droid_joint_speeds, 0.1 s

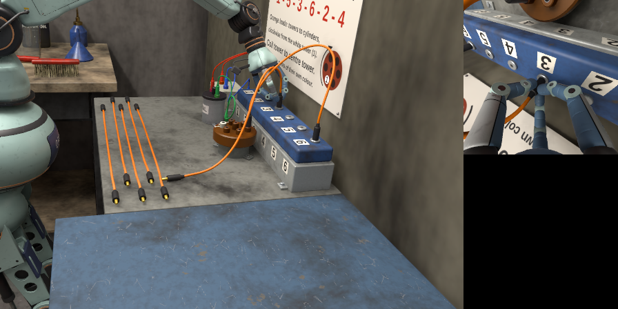R joints -8 53 62 -41 51 -37, 725 -31 146, 33 -46 -83, 42 85 -31, 8, tips 0 -16 145, 1 2 139, -16 7 146. Torso joints 322. Base. Camera 192 -1217 552, 30 86 -42, 95 -29 8

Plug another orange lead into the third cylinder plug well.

[0.00, 0.00, 0.01, 0.00, -0.01, 0.01, 0.88, 0.000, -0.029, 0.001, 0.048, 0.028, 0.019, -0.023, 0.020, 0.001, 0.001, 0.000, 0.000, 0.00]
